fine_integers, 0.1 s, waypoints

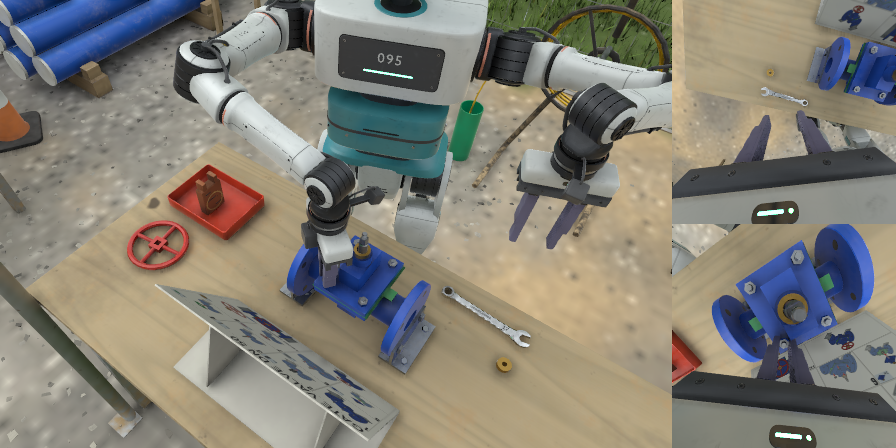R 492 -32 167, 0 0 -100, 86 50 0, 16. L 420 308 316, 0 0 -100, 0 -100 0, 50. Base. Camera 991 87 962, -61 -13 -78, -24 97 3
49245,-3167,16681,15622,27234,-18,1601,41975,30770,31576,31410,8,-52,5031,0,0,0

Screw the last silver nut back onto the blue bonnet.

49224,-3293,16759,24402,19766,-23,2,41961,30619,31701,31393,-86,-20,5031,-57,6,-4
